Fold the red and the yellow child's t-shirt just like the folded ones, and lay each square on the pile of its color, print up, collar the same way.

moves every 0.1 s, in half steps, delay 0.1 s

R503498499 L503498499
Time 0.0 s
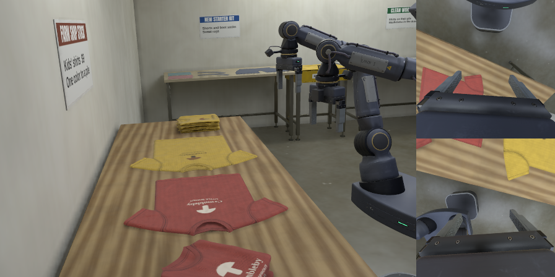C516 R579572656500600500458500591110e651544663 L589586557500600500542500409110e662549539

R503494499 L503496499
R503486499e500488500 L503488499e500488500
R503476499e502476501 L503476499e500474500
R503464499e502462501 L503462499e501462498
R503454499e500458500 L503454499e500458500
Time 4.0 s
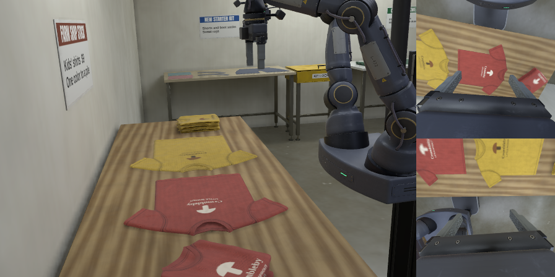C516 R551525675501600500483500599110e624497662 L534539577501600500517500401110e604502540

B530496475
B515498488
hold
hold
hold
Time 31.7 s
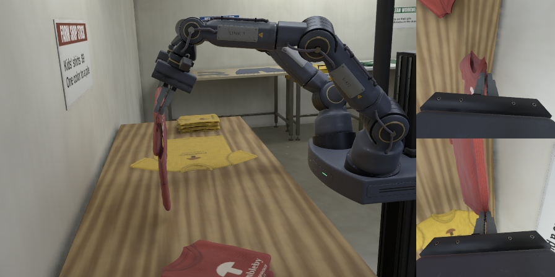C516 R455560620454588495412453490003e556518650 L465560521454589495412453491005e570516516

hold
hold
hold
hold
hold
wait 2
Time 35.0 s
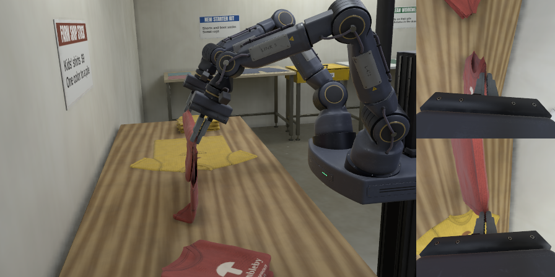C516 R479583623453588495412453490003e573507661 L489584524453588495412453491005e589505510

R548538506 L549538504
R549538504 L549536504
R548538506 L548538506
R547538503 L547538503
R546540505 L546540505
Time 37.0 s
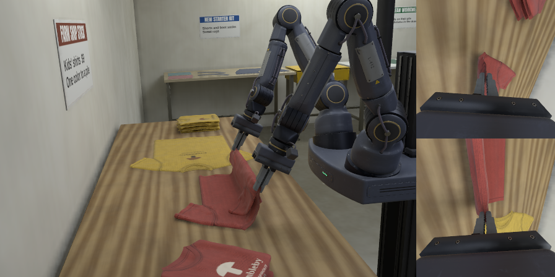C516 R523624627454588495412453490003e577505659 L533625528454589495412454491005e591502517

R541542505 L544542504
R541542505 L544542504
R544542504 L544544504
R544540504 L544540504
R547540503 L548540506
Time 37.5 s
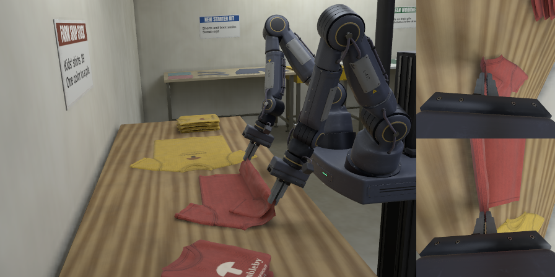C516 R534636629454588495412453490003e567514666 L544636529454588495412453491005e581511507

R546536505 L546536505
R546532505 L546534505e454548486
R541528505 L540528503
R531520503 L532520501
R523514502 L523512502
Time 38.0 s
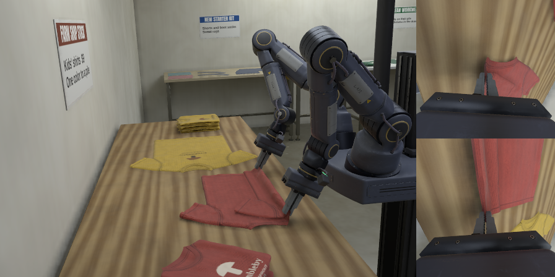C516 R545645630453588494412453490003e557527672 L555645531454588495412453491005e570523502

R513506501 L513506501
L506502501
hold
hold
hold
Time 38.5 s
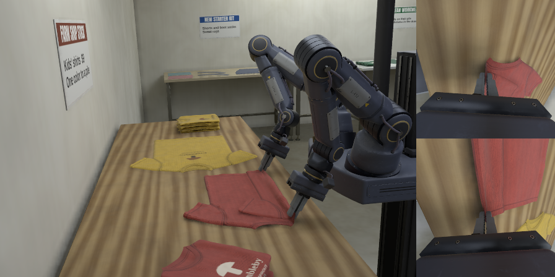C516 R548647630454588495412453490004e554531673 L558647531454588495412453491005e567527500

hold
L501500498
hold
hold
L503500499
hold
R502500501500500500522 L503500499500500500521
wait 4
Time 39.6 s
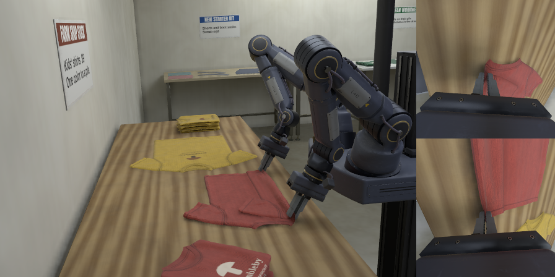C516 R548647630454588495412453490017e554531673 L558647531454589495412453491023e567527500

hold
hold
hold
R506490501501500498500 L506490501501500498500
R511478500502500495500 L511478500500500496500
R515466500502500490500 L515466500500500491500
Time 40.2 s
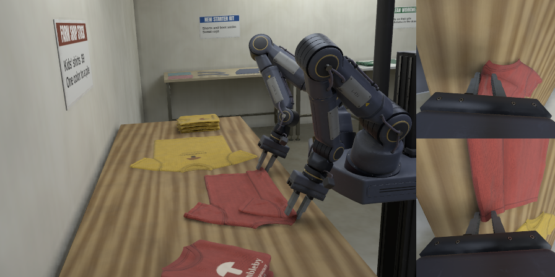C516 R548645630455589495411455490026e556528672 L558645531455589495411455491026e570524501

R513456501501500487503 L511456500501500487503
R501448503502500486500 L498448499501500483500
R487440501503500484505 L484440502501500483505
R478450495500500485500 L473450506502500486500
R475468493499502488500e545458452 L473472507504500486500e535458584
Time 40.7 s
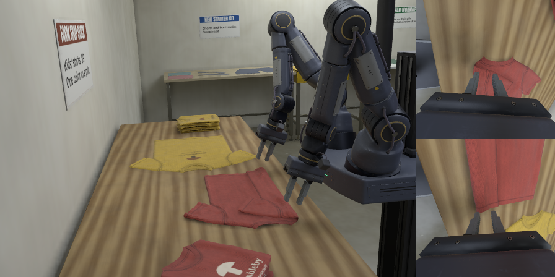C516 R548633630465594497407465489030e573509665 L557633531466594496407466491031e587506509

R474484495500502489500 L466484507502498490500e510476590
R475490497501500492500 L463486505501500494500e501488562
R478494499501500494500 L467492505500500496500e492502512
R481496498501500494500 L472496503501500494500e488510473
R475496497501500494500 L465498504501500494500e483516455
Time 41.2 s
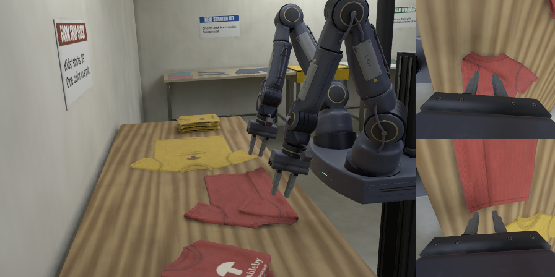C516 R541630629473596497404473490030e579503657 L549630533473596497404473490031e591500524

R467494496501500492500 L451496507501500492500e476522452
R458496496502500490500 L440496511500500489500
R456496496500500489500 L433494512500500489500
R456496496500500489500 L431496513502500490500
R456496496501500492500 L432496511501500492500
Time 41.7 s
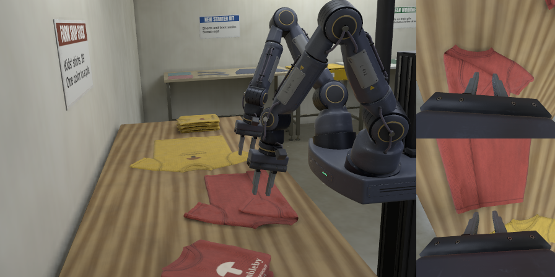C516 R530629628482598498402482490030e573507660 L532629535482598498402482489031e582508513

R454496495501500492500 L430496510501500492500
R454496495500500491500 L429498512501500492500
R454498495500500489500 L429498512502500490500
R454498495500500489500 L432498511500500489500
R456500496501500492500 L434500510501500492500
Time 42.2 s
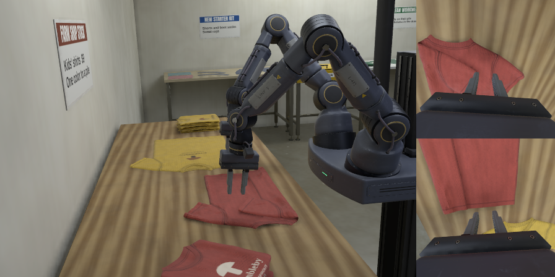C516 R519629627490599499401490490030e567512662 L515629538490599499401490489031e573515512

R460502497501500494500 L439502510501500494500
R462508496501500494500 L441508509500500496500
R460518495 L440518511500500496500
R460528495502500496500 L441528509500500496500
R462534496502500496500 L441534509502500496500
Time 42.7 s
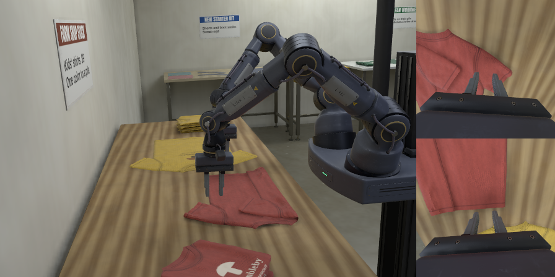C516 R508631626496600499401496490030e558519661 L499632540496600499401496489031e561526515

R465536495500500496500 L446536509502500496500
R469534497500500496500 L456534506502500496500
R475526497 L464528506
R484518497501500498500 L474520504500500500500
R492512499 L486510502
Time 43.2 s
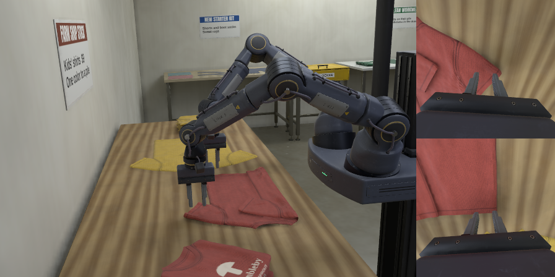C516 R499640625500600500401500489030e549529659 L486640542500600500401500489031e551541519

hold
L500500500500500500500
L503498499
hold
R503500499 L503500499
R503504499 L502504501
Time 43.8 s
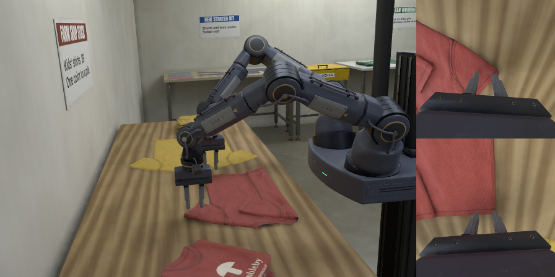C516 R498641625500600500401500489030e548531658 L485641542500600500401500489031e550543520

R500510500 L500510500
R500514500 L500516500
R499520502 L502520501
R499522502 L504524502
R499524502 L501522503
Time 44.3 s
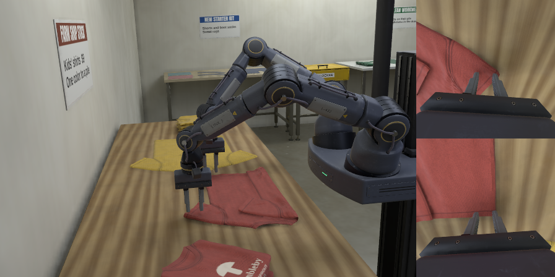C516 R498644625500600500401500489030e546533658 L485645543500600500401500489031e549545520

R500520500 L501520503
R502516501 L502516501
R502512501 L503512499
L501506498
hold
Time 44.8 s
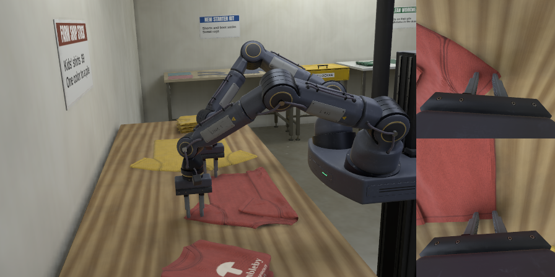C516 R497649625500600500401500489030e544536657 L485649543500600500401500489031e547548521

R501504498
hold
R503502499500500500497 L503506499500500500497
hold
R504504500500500500493 L504506500498500499493
L506506501
R506502501500500500490 L509506500500500500490
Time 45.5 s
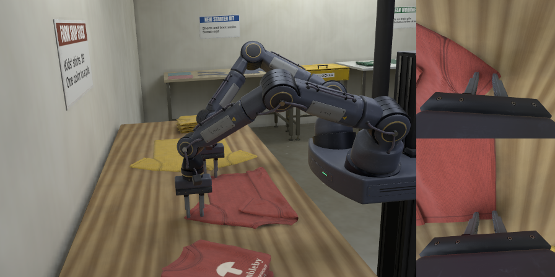C516 R498649625500600500401500490024e544536657 L485649543500600500401500489024e547548521

R507502499 L509506500
R509504500500500500496 L509506500500500500495
R509502500 L511506500
R509502500500500500496 L511506500501500498496
R509504500 L511506500
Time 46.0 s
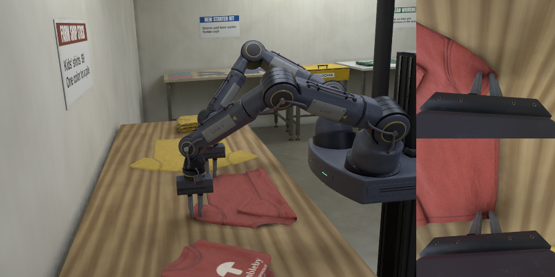C516 R499649625500600500401500490012e544535657 L486649543499600500401499489012e548547521

R508504501500498500497 L509506500501500498497
R509502500 L511506500
R509504500500500500497 L509506500498500499497
R509504500 L511506500
R508504501500500500495 L511506500498500499495
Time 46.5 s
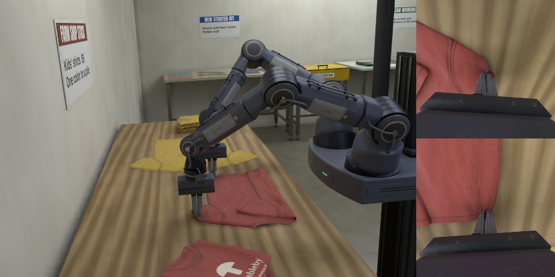C516 R500649625500600500401500489003e545534657 L487649543499600500401499489003e548547521

R508504501 L511506500501500498500
R510504502 L511506500
hold
hold
hold
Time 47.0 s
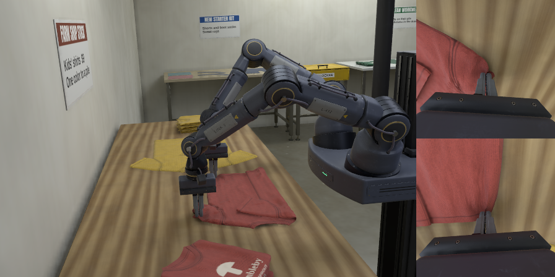C516 R500649626499600500401499489002e545534657 L488649544500600500401500489002e548546520

hold
Le498496523
Le498488543
Le498488554
L507506499e500490555
Le499494556
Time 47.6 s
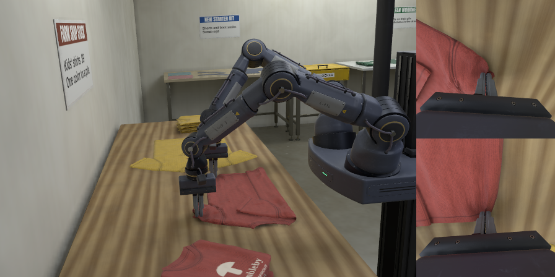C516 R501649626499600500401499489002e545534657 L488649543500600500401500489002e549542530

Le499498556
Le499502556
Le501506557
Le501510557
Le501514555
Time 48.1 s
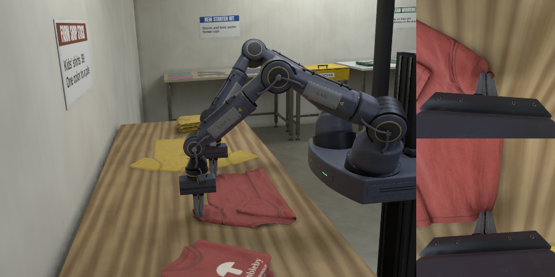C516 R501649626499600500401499489002e545534657 L488649543500600500401500489002e549541541

Le501516555
R506502501 L506502501e504512545
R506498501499500502500 L509496500499500502500e505500528
R506494501499500506500 L511484500498500504500
R508488501500500511500 L515470500499500506500
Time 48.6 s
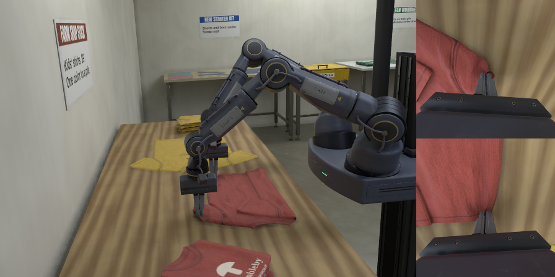C516 R501649626498600499401498489002e546533657 L489649543499600500401499489002e551542553

R509482500500500515500 L519460502500500509500
R509478500499500517500 L523456502500500511500
R509480500498500519500 L525458503498500510500
R509482500498500519500 L530460502498500510500
R511486500498500519500 L532464501499500513500
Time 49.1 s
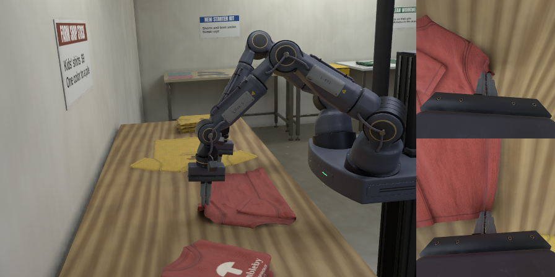C516 R503645626484599498402484490002e550526656 L493639544491600499401491489002e557531554

R513486499499500517500 L537466501498500514500
R513488499499500517500 L540466503499500513500
R513488501499500517500 L544468504499500513500
R516494498497500516500 L547472503499500513500
R518496499498500514500 L547476503499500513500e545464507
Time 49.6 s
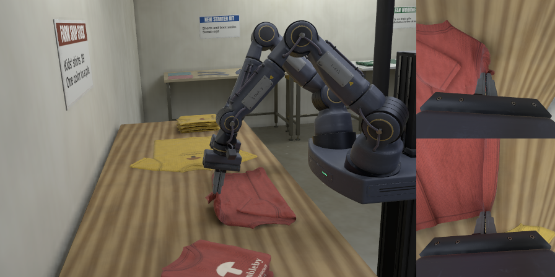C516 R506642626469595497405469490002e555518649 L503631545479598498403479489002e568518555

R523500497499500513500e519484340 L549480504499500513500
R524500500499500513500e520508299 L549488504499500513500
R514488502499500517500e527528302 L549494502498500514500
R507486503499500522500 L549500504499500513500
R509490504500500520500 L550504507499500513500
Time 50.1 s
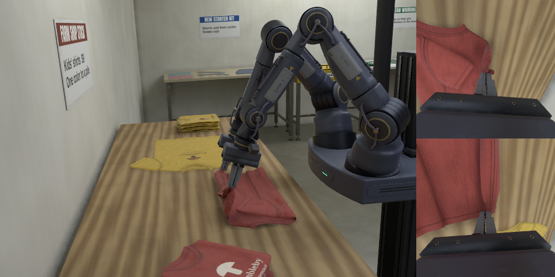C516 R510641626458591495410457490002e560517611 L515627546468595497406468490002e579509555

R514498504499500517500 L550508507499500513500
R516502503497500516500 L550512505499500513500
R518504504499500517500 L550516505500500511500
R516502503499500517500 L549518504498500510500
R517502501499500517500 L548518506497500512500
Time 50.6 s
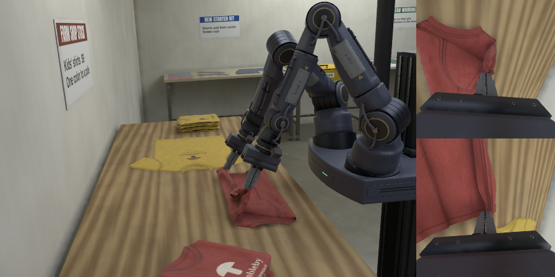C516 R514641627443582494418443491002e563528590 L529631548457590496410457490002e584505553

R516504503498500514500 L546518505500500511500
R516506503499500513500 L544522504500500509500
R514508502498500510500 L541526505499500506500
R514510502500500511500 L541532505499500506500
R514510502500500511500 L537532506499500506500e458530501
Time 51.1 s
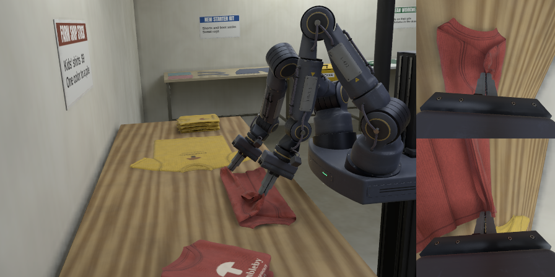C516 R517643627434575493425434492002e561537584 L540637549450587495414450491002e579509553

R513510501498500510500 L531532503e457534503
R511508500499500508500 L526526501500500504500e465532510
R508508501 L521522503e470528513
R506504501500500504500 L514514502e481520509
L508506501e492510503
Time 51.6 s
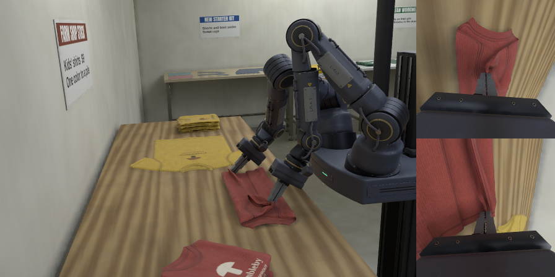C516 R519645628430571492429430492002e559544581 L545643550448585495415448490002e571515555

hold
L502498501499500502500
hold
hold
R502498501500500500520 L501498498500500500520
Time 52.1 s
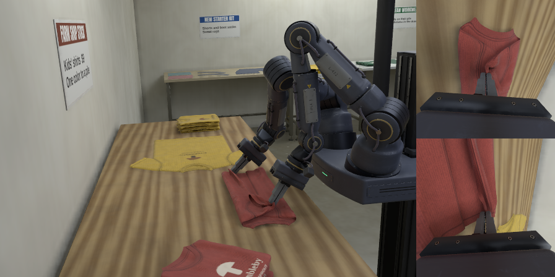C516 R520645628430571493430429492002e559545581 L546644550447585494416447491002e570516556

hold
hold
L502500501
hold
hold
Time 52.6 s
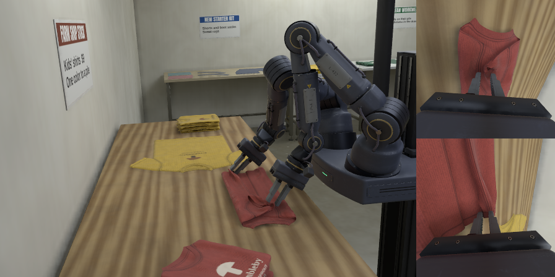C516 R520645628430571493430429492020e559545581 L546644549448585494416447491022e570516556

L502498501
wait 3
R509496500 L508494501501500498500
R517490501499500497503 L514488502500500496503
R528482502500500496503 L521482503501500492500
R531476503501500494504e520468500 L523476504500500489504
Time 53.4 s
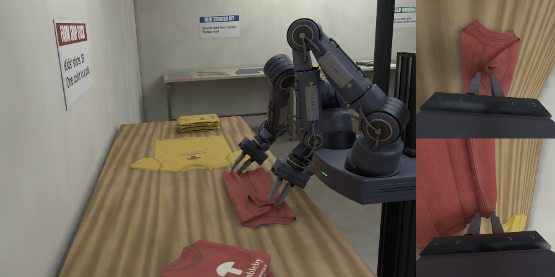C516 R522644628431572492429430492022e559544581 L548642550449586495414449491022e572515556

R536468503502500486500e533442510 L521468498501500487500
R535462505502500477500 L518462495500500485507
R534458502502500472503 L514460493501500483500
R531460503502500470505 L511462494503500484500
R529458504502502470500 L509462495503500484500
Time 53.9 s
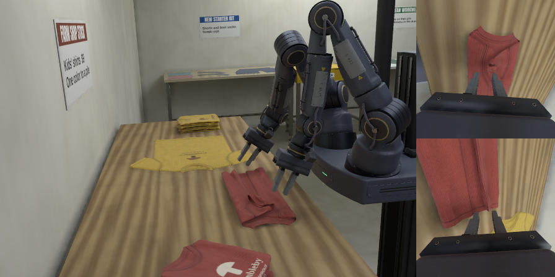C516 R530635628444582493418443491031e568526586 L552634549461592496409461490029e586504552

R526462505502506470500 L508464497502500486504
R520472505502506477500 L505474498500500489500
R512480503502504486500 L503482497500500491500
R513494499501504487500 L500488496501500494500
R522504495498504484500e497474630 L501488498500500496500
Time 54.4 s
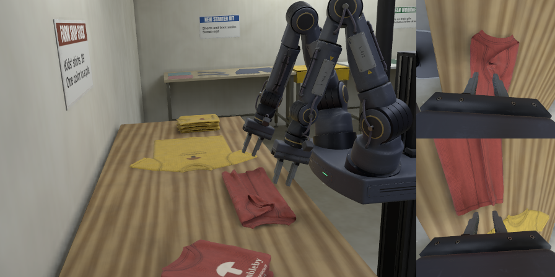C516 R535628629461592496408461494031e582503612 L553627548471596497405471490033e599498553

R514492498497506488500e501478678 L501488498500500496500
R497472507501506494503e518488679 L500484500501500494500
R496464509503508493500e527500646 L498480495500500489500
R512470503501508483504 L497478492500500489503
R516472498498510479500 L495478491500500489500
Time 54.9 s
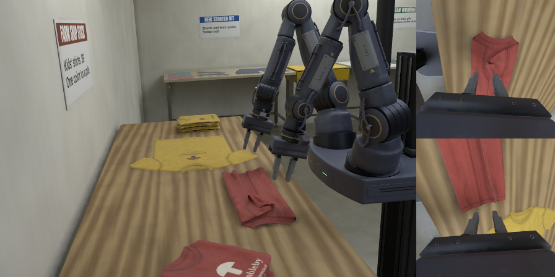C516 R537624630471596498404471500031e585499648 L552623547478597498403477490033e603498554

R515476496498508479504 L494480493501500487500
R512480497499508482500 L494482493500500489500e500502509
R507486499499506487500 L494486493501500494500e499502508
R504492500500504491500 L499492497502500496500e498500504
Le498500499
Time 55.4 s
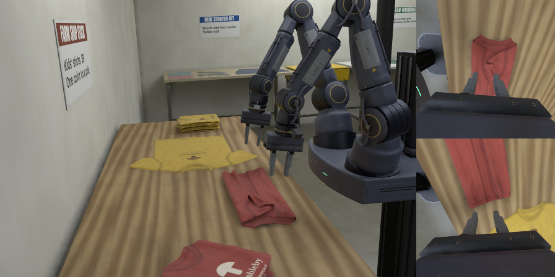C516 R539619630486599499401486507036e588499657 L551619546486599499401486490036e604497556

hold
R503498499
hold
L498498499500502500500
L493500501498506499503
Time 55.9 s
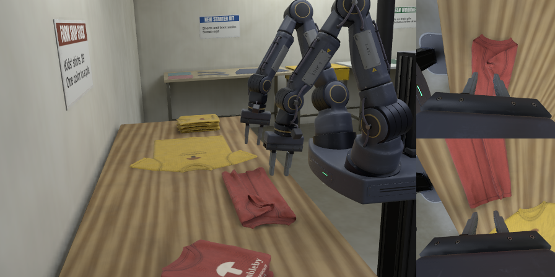C516 R539618630486599499401487507036e588499657 L551619546486599499401486490036e604497556

L487500501499514497500
L481502503499520497504
L477504503500526496500
L474508504498528495500
L474510504498530495500
